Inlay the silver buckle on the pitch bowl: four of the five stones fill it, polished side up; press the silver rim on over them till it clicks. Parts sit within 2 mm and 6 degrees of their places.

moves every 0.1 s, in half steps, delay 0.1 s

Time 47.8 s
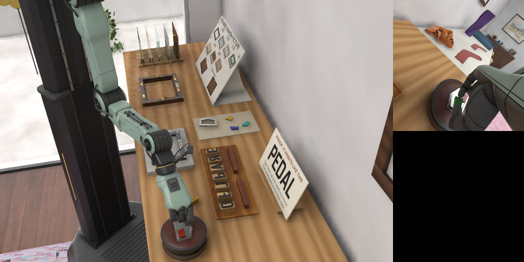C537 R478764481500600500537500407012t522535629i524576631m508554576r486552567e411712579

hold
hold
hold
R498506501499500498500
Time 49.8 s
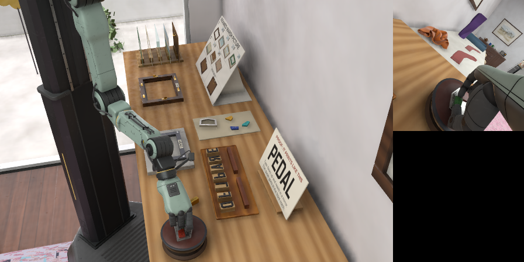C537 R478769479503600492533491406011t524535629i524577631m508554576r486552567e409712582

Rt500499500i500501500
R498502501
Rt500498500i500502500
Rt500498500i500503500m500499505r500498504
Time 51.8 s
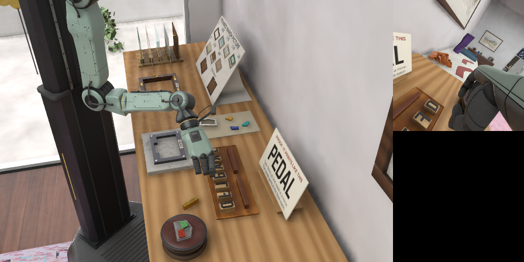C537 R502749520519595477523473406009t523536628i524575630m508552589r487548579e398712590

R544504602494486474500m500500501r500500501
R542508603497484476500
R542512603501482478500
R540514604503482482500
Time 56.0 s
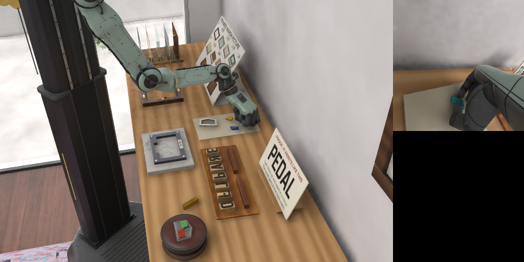C537 R542783631500600500578500438005t522538629i524573630m508552589r486548580e441704608

Rm500500496r500500496
Ri501494498m500500496r500500497
Rt501506498m500500496r500500497
Rm500500496r500500497
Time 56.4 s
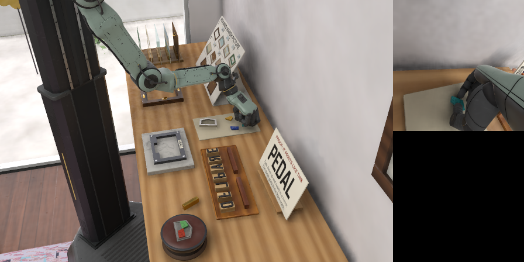C537 R542783631500600500578500438005t522538628i524572630m508552584r486549575e441704608

Rm500500496r500501497
hold
Rm500500497r500501497
hold
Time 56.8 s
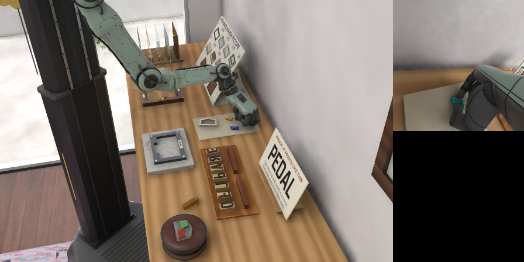C537 R542783631500600500578500438005t522538629i524572631m508553579r486549571e441704608

R498492501m500501498r500501497
R497480499
R494460494499508498500
R490446483499518498500m500501499r500501499
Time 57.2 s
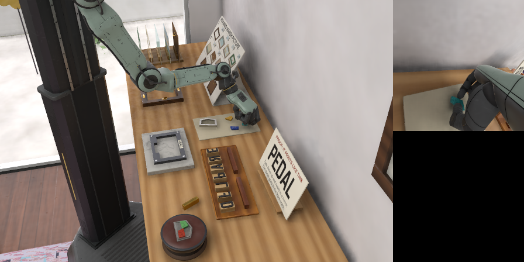C537 R542781631500600500578500438006t522538629i524572631m508553577r486550568e440704607

R483442464500526500500
R475448443501532502500
R472460428498536501500
R469472423498538501500
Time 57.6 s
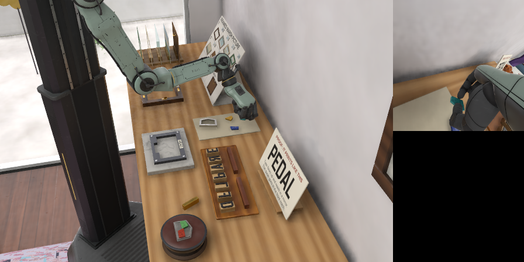C537 R538769623501600501566500425006t522538629i524572631m508554576r486551567e437706604

R467480417498538501500
R467486417498538501500
R466488418498538501500
R465490416498536501500
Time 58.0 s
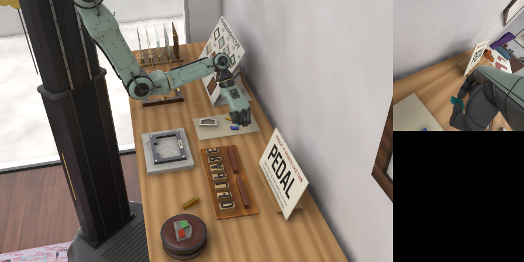C537 R531763603501600501539500408006t522538629i524572631m508554576r486551567e432708598

R466492415498536501500
R466496415498538501500
R466496415498538501500
R465496416498538501500
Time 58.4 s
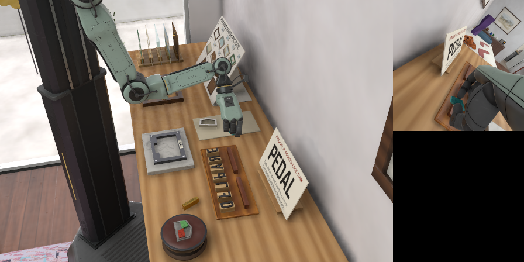C537 R525762587501600501515500401006t522538629i524572631m508554576r486551567e430709595

R465496416498538501500
R464498415498538501500
R466498415498538501500
R466500415498536501500
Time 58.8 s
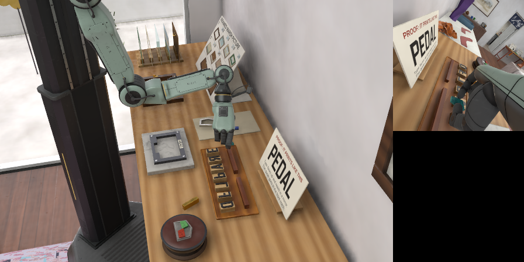C537 R518761568501600500487501401006t522538629i524572631m508554576r486551567e429709591

R466500415498536501500
R465500416498538501500
R465498416498538501500
R466498415498536501500
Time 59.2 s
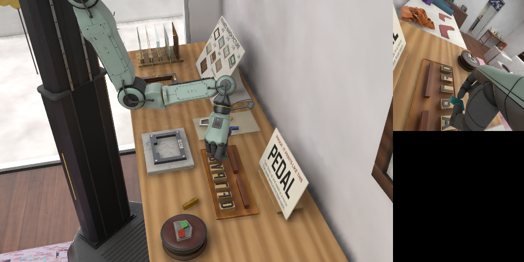C537 R510760549500600501460501408006t522538629i524572631m508554576r486551567e431709586

R466500415498536501500
R467500417498536501500
R465500416498538501500
R465500416498538501500
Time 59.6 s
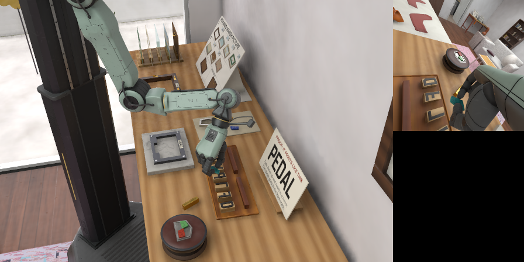C537 R503760528500600501434501425006t522538629i524572631m508554576r486551567e435707578

R465502416498536501500
R467502417498536501500
R467502417498536501500
R466502418498536501500
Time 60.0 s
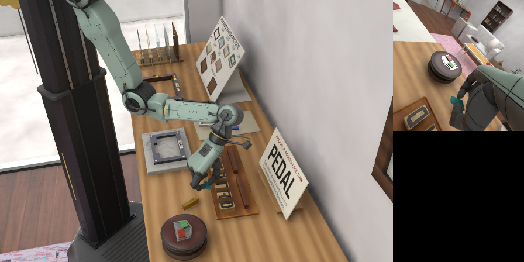C537 R496761512500600501417500444006t522538629i524572631m508554576r486551567e439705571

R465502416498536501500
R466502418497536499500
R466504418497536499500
R467506420498536501500
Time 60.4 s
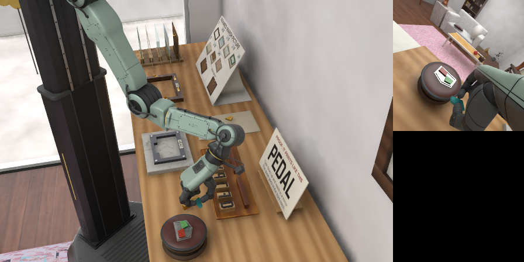C537 R488761491500600500404500473006t522538629i524572631m508554576r486551567e446698555

R469508428500532500500
R472510440500528500500
R478512459498518501500
R485512479497510499500
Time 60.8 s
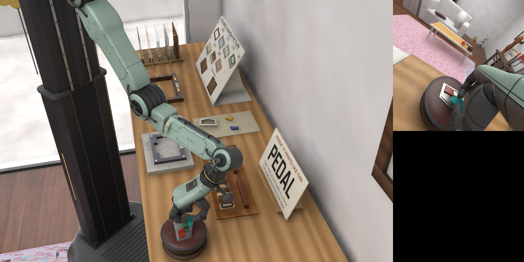C537 R483764477500600501400500494006t522538629i524572631m508554576r486551567e450690543

R491508493
hold
R498498504500500500500
hold
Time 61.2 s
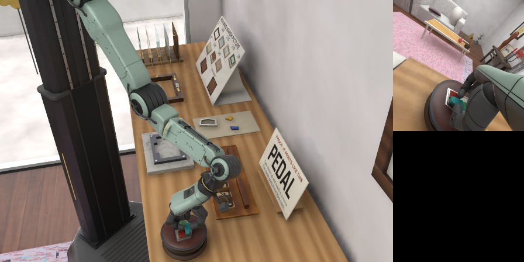C537 R481765473500600500400500499006t522538629i524572631m508554576r486551567e451688540

hold
R498504504500498500500
R496508505500496500500
R496508505
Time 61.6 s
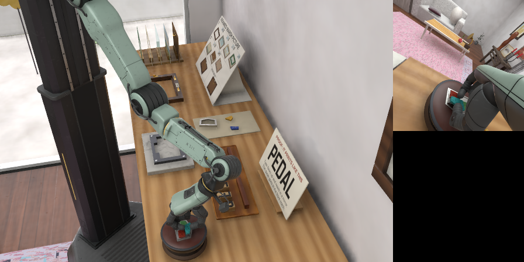C537 R481766473500600500400500498006t522538629i524572631m508554576r486551567e452687540

R495506503
R493504504
R490502503
R491502505499500505500
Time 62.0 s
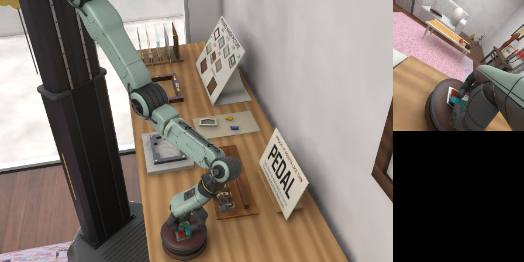C537 R481768473500600500400500497006t522538629i524572631m508554576r486551567e452687540

R496502505499500510500
R498500504500500512500
R497498506499500510500
R495498508499500505500
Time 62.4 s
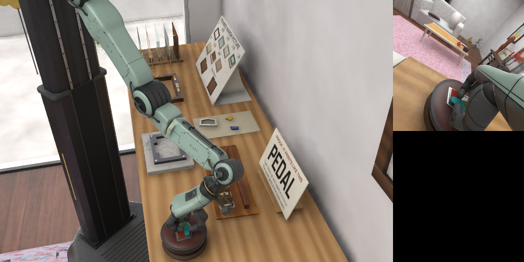C537 R481768473492600500400492497006t522538629i524572631m508554576r486551567e457682537

hold
R492496507
hold
hold
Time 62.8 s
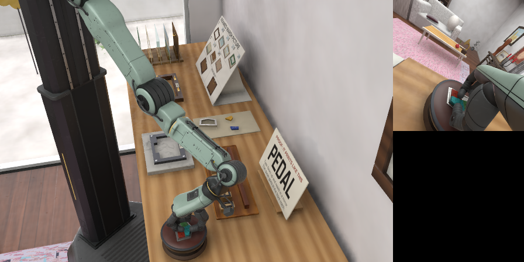C537 R481768473491600499400491497006t522538629i524572630m508554576r486551567e457681537

Rt501505498i501496498
Rt500502499i500499499
Rt500499500i500501500
hold
Rt500498500i500501500
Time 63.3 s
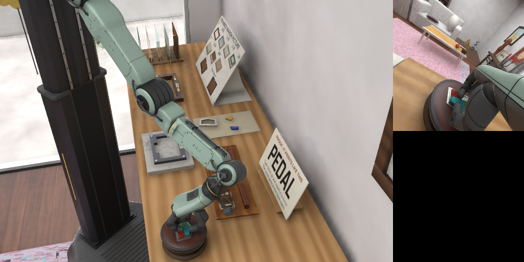C537 R481769474491600499400491497006t522538629i524572630m508554576r486551567e457682537

Rt500498500i500502500
hold
hold
hold
R494486506
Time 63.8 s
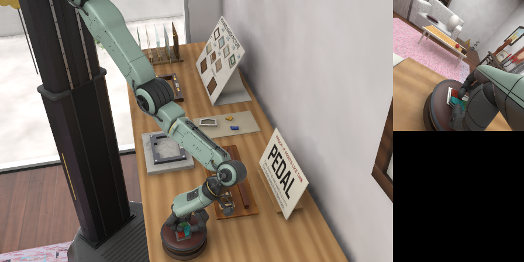C537 R481769473491600499400491497009t522536629i524574630m508554576r486551567e457682537

R497478506
R504478514496498498500t500501500i499502500m500499506r500498505
R512480523492494495500m500498509r500497508
R515482529492492495500m500498509r500497508
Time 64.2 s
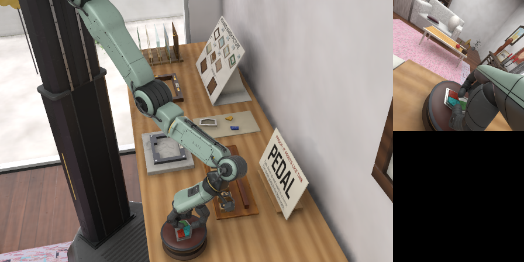C537 R482765475492600497400492496009t522536629i524575630m508553579r486550570e455685539

R516484530490494494500m500500507r500499507
R519486533489492493500m500500503
R521488539486490492500m500500503r500500503
R523490542485490490500m500500502
